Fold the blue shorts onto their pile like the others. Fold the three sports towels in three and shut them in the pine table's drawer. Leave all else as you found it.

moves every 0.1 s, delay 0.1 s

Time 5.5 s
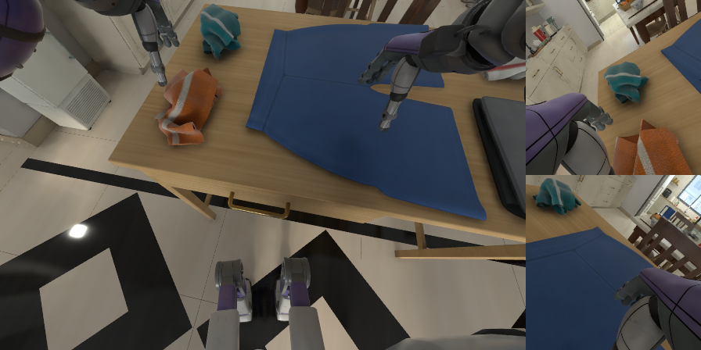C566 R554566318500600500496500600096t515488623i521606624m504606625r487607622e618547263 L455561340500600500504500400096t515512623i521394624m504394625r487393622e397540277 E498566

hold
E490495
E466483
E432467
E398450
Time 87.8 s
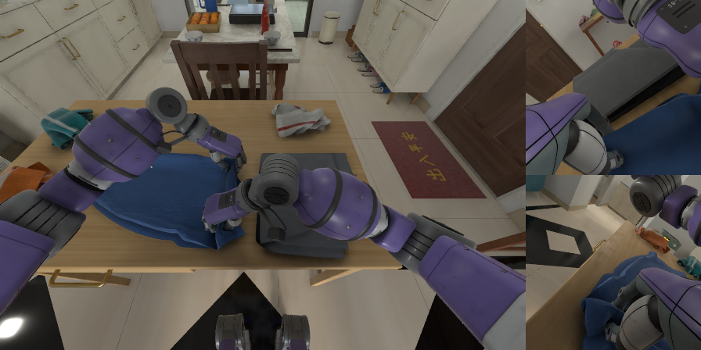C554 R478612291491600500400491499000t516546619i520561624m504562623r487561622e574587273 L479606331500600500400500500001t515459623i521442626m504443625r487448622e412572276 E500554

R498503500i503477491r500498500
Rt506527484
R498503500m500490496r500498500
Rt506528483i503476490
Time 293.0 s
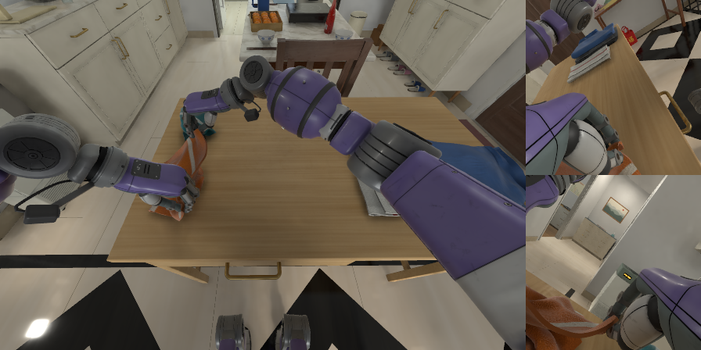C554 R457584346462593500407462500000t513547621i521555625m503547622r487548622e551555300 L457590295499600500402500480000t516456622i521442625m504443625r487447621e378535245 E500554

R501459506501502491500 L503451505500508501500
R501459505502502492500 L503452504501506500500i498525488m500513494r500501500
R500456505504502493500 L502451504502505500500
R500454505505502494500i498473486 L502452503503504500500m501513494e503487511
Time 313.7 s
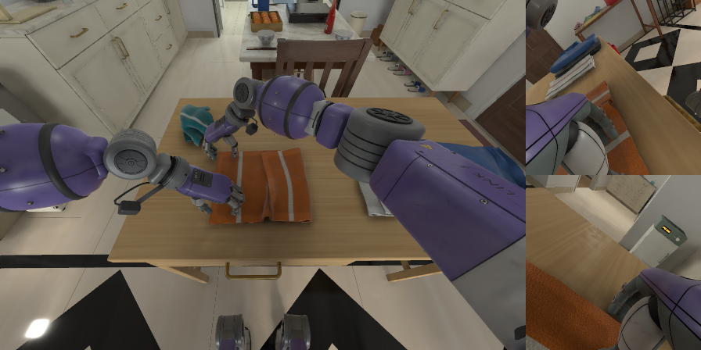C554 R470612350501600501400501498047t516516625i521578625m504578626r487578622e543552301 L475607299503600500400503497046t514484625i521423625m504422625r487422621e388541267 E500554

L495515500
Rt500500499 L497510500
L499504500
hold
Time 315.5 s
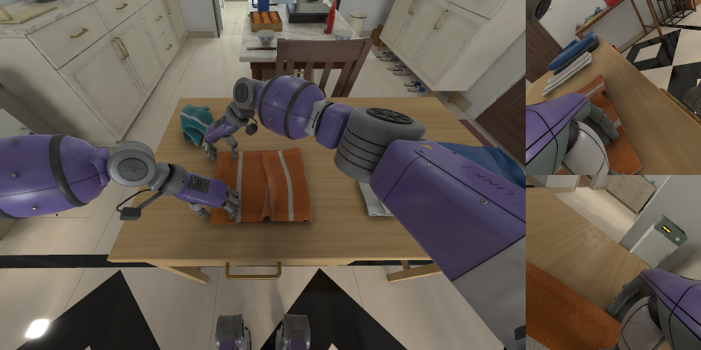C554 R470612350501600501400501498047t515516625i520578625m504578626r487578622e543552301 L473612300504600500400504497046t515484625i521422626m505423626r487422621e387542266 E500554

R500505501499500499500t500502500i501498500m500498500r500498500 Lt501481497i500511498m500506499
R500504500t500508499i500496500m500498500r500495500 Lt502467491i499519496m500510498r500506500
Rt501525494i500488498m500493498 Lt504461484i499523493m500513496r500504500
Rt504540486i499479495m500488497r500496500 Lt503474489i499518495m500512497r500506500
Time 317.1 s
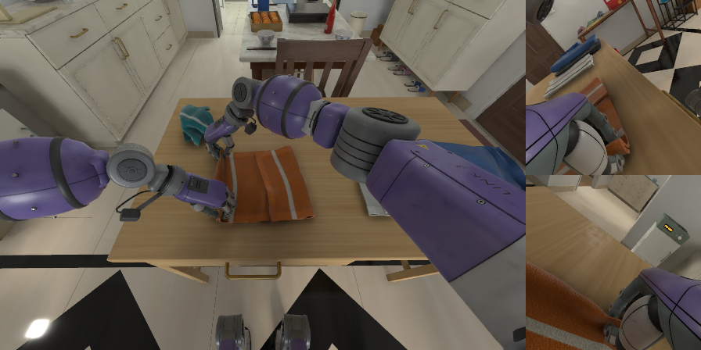C554 R470612350503600500400503497000t518544620i521560624m504559624r487558622e542552301 L474612300507600500400507497004t516459622i521441624m504440624r487441621e387543265 E500554

R500505500500500498500t503527484i499477490m501490495r500498500 L498505500499500499500t504468481i499521491m501509496r500501500
R500504500t503527484m501490496 L498505500499500499500t504468481r500501500
R500504499500500498500t502527484 L498505500500500498500t505468481i499522491m501509497r500501500
R501505499500500498500t501528484i496477490m500490496r500499500 Lt504468481r500502500
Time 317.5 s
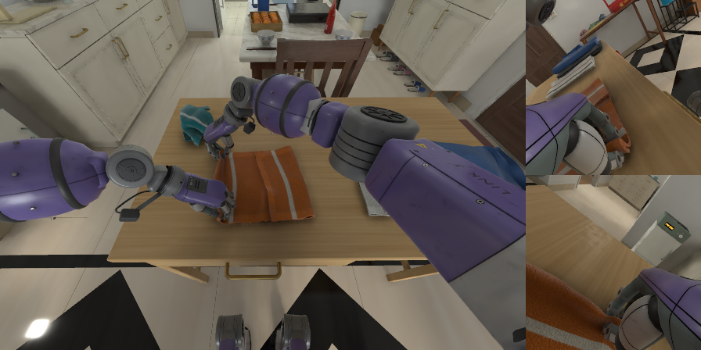C554 R470612350504600500400504498000t519545620i524560625m504557623r487556622e541551301 L474613300510600500400510497000t517457621i525442624m505442623r487443621e386543264 E500554

R501505499500500498500i495476490r500498500 L498504499500500499500m500510496
R501504500t502528483 Lt505468481i494521491r500502500
Rt503529483i499474489m501490496r500498500 Lm500511496r500502500
L499505500i495522490
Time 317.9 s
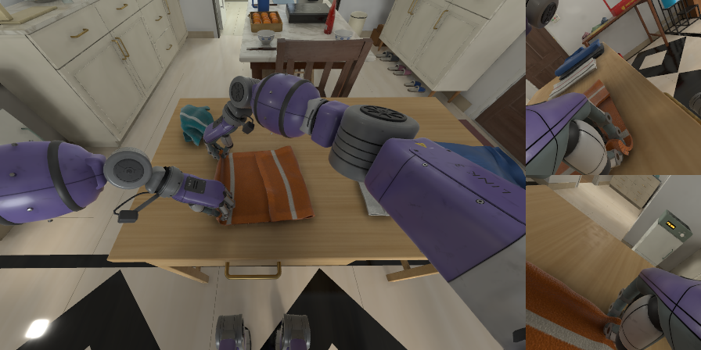C554 R470612350506600500400506498000t518546620i521560625m503556623r487554622e541551302 L474613300512599500401512497000t516456621i525443624m505442623r487444621e386543263 E500554

Rt503530482i498474488r500499500 L499505501500500500500t506468480
Ri498473488m501489495r500498500 Lt506467480i497524489
Lt507467480i498524489
L499504501
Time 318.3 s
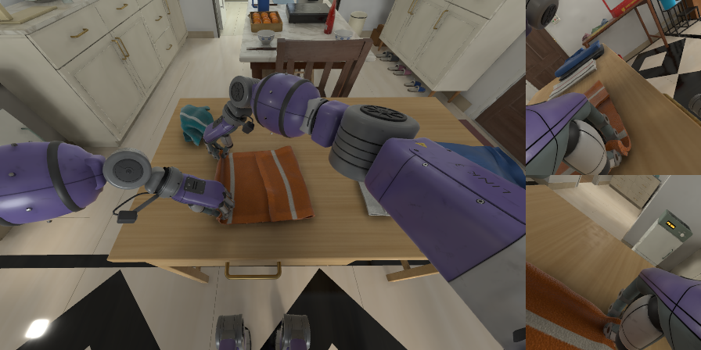C554 R470612350506600500400506498000t518546621i522560625m503555624r487553622e541551302 L474612299513599500401513498000t514456621i522442625m504443624r487446622e386543263 E500554

R501505500t503531481 Lm500511495r500501500
Ri497473487
Rt502532481
hold
R502502501 L498501500
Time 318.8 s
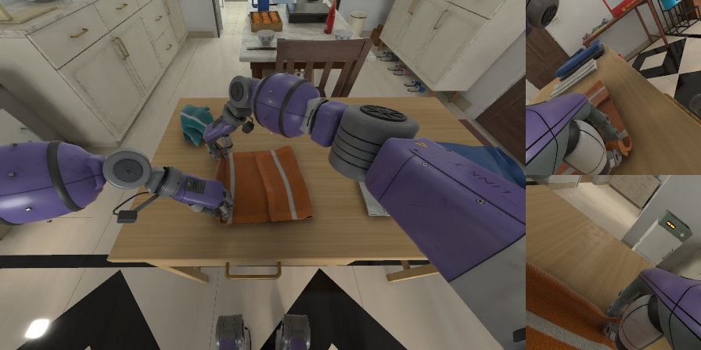C554 R469612350506600500400506498000t518546621i521560626m503554624r487552622e541551302 L474612300513599500401513497000t514456621i523442625m503443624r487447622e386543263 E500554

R502498501i498472487m502489495r500499500 L497497500
R503492501 L495491501500500500500m502512495
R503486500500501501500t503532480 L495485501t507466479
R502483499 L495482500500500499500
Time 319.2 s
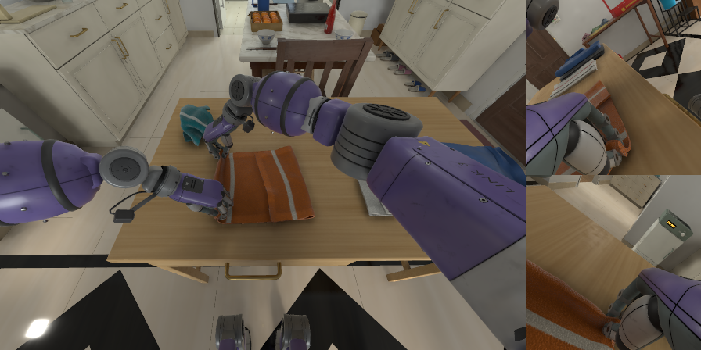C554 R470611350506600500400506498000t519546621i522560626m504555625r487551622e542550301 L473611299512599500401512497000t514456621i523442625m503443624r487447622e385543262 E500554

R502483499500501500500 L495483500500500498500r501501500
R502482500500501498500 L494483501500500498500
R502483500500501498500 L495483501500500498500i497524488
R501486499500501498500 L496486501500500498500r500501500
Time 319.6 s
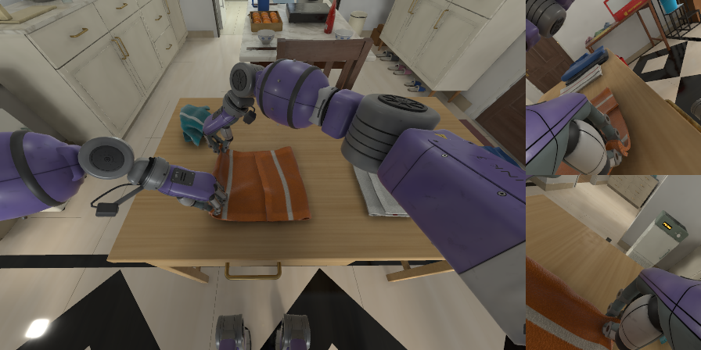C554 R471604350506600500400506499000t519546621i523560626m505555625r487551622e545547303 L470604299515599500401515497000t514456622i523442625m504443624r488447622e383540259 E500554

R501491500 L498491500
R501495500 L499496500
hold
hold
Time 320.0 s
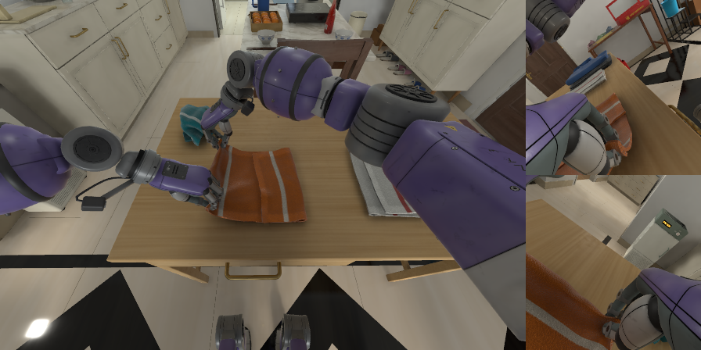C554 R472599349508600500400508500000t519546621i523560626m505555625r487551622e546544303 L469599300516599500401516498000t513455621i521442625m504443624r488447622e382539257 E500554

hold
Ri496471487
R500500500 L500499500
R503495500500500501500i496471486m500487493r500499500 L504494500500500501500
R507489500500500502500t502533479 L508488500500500502500
R513483500500500504500i496471486 L515482500500500504500
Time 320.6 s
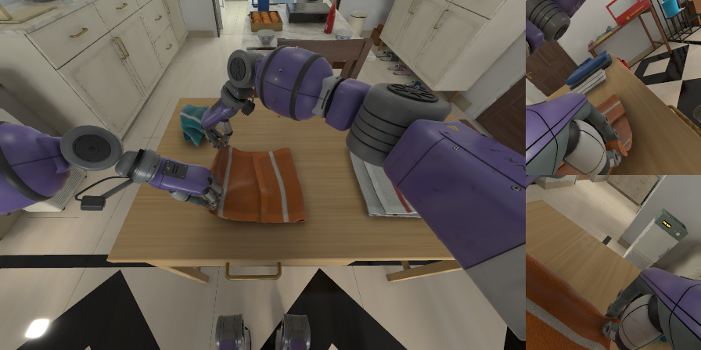C554 R472599349508600500400508500000t519546621i523560626m504555625r487551622e547544303 L470599300516599500401516497000t513455621i521442625m504443624r488447622e382539257 E500554

R517481500500499506500e527494500 L519479501500499505500
R521481500500499507500 L524480501500499507500e514490527
R523484500500500508500 L526484501500500508500e518488532
R525487500500500509500 L529486500500500509500
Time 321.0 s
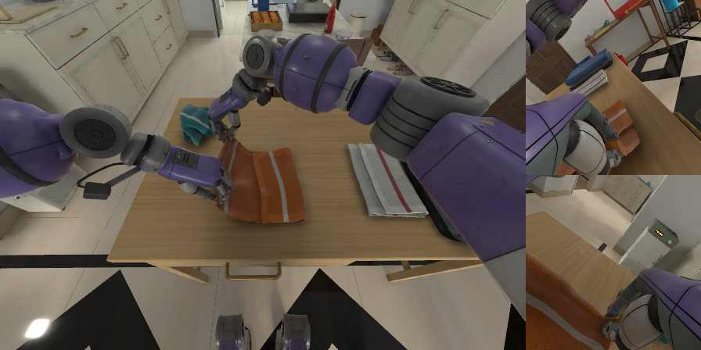C554 R478592349500600500400500499000t519546621i523560626m503553625r487550622e557542303 L477591300509600500400509497000t513456621i521442625m504443624r488447622e385536264 E500554

R528491500500500509500 L530489500500500510500
R527494500500500509500 L531494501500500510500
R527499500499500509500i496470486 L531499501500500510500
R527505501499500509500 L531505500499500510500
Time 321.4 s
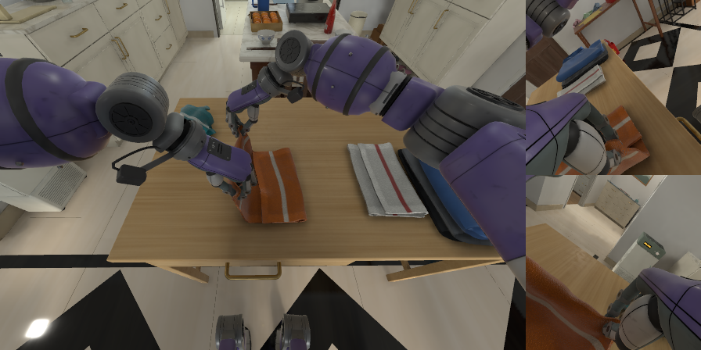C554 R489587349488599501401488500000t519546621i523560627m503553625r487550622e570545300 L488587300495600500400495497000t513456622i521442625m504443624r488447622e396532280 E500554

R527510501500500509500 L530509500500500510500
R526513500500500509500t503533479r500499500 L530512500500500510500e544494530
R525514500500500508500 L528513500500500509500
R523516500500499507500 L525516500500500508500
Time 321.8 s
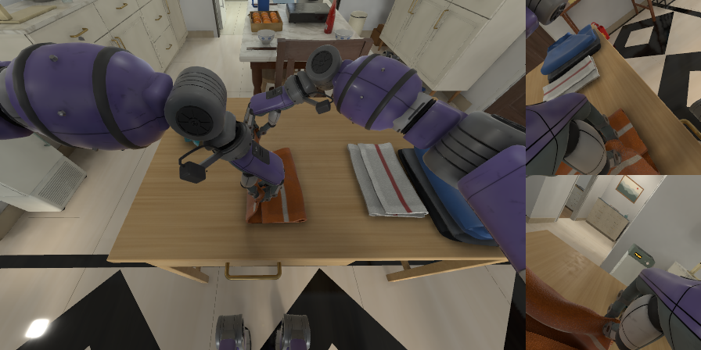C554 R499590350475597501403475500000t518546621i522560627m503553625r487550622e580552295 L500590300481598499402481497000t513456622i521442625m504443624r488447622e413530293 E500554

R521518500500500506500m502488494e510511491 L524519500500500506500
R519521500499500505500 L522521500500500506500
R518522500499500504500t503533479 L520522500500500505500
R514520500500500503500 L516519500500500504500
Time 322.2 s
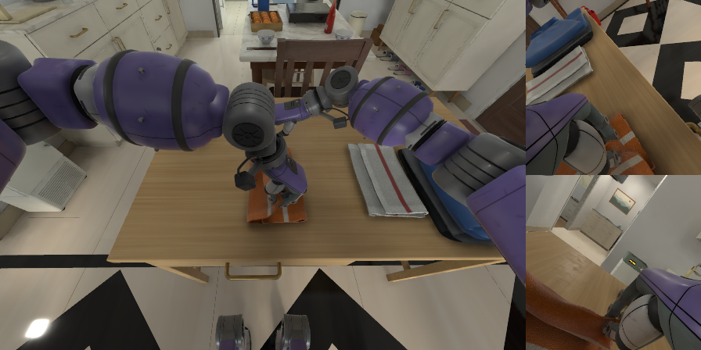C554 R508597350466594500406466499000t519546621i523560627m504554625r487549622e585557291 L510597300470596499405470497000t513456622i521442625m504443624r488447622e428531300 E500554

R510515500500500502500 L511515500501500503500
L505508500
R501502500
hold
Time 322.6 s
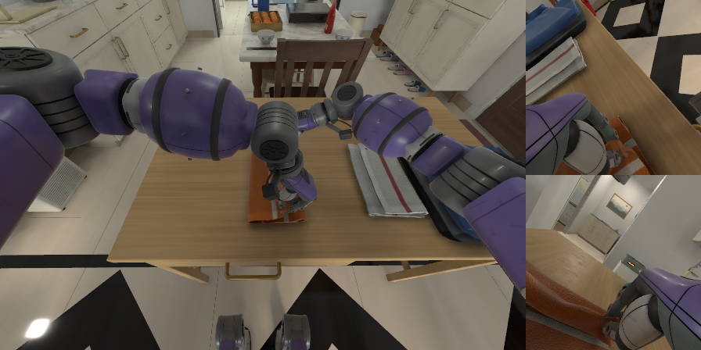C554 R512603350463593500407463499000t519546621i523560627m504554625r487549622e585561289 L514603300466594499406466497000t513456622i521442625m504443624r488447622e435534302 E500554

hold
R500501500 L500500500500500499500t507468482i499523490m501511495
R500501500500500499500t501524487i497476489m500491495r500502500 L500501500500500498500t506472485i499520491m501510496
R499501500500500498500t498505498i498489495m500500498r500507500 L499501500500500498500t505480490i499516494m500507497r500499500
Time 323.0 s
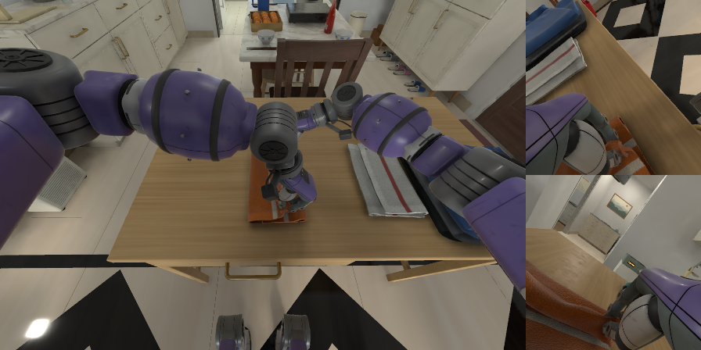C554 R512604350463593500407463499000t519546621i523560627m504554625r487549622e585561289 L515603300467594500406467497000t513456622i520442625m504443625r488447622e435534302 E500554

R499501500500500497500t497492502i499496498m500503500r500508500 L499502500500500497500t503496498i500506498m500502499r500495500
R499501500500500497500t497484503i500502499m501510501r500511500 L500502500500501497500t502511502i500496500m500495500r500491499
R499501500500500497500t496485503i499497498m501506501r500505500 L500502500500501496500t502510502i500499500m501498500r500494500
R499501500500500495500t497483502i499504499m501510501r500508500 L500502500500500495500t502515502i500493500m500492500r500491500
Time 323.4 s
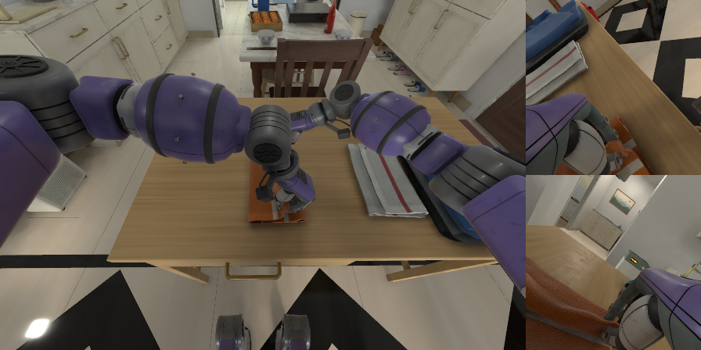C554 R512604350467594500406467499008t516537624i521561626m504559625r487559622e585560289 L515604300471596500404471498005t514461623i521441625m504440625r488441621e433536302 E500554

R500502500500500494500t499495501i500502500m500503500r500503500 L499502500500500494500t500507501i500497500m500497500r500497500
R500502500500500492500t500495500i500508500m500506500r500508500 L500502499500500492500t500508500i500492500m500493500r500493500
R502502500500500491500t501501500i500503501m499501500r500503500 L502502500500500491500t500502500i500497500m500498500r500497500
R502502500500499490500t501495500i500508500m500506500r500508500 L503503500500500491500t500506500i500493500m500493500r500492500
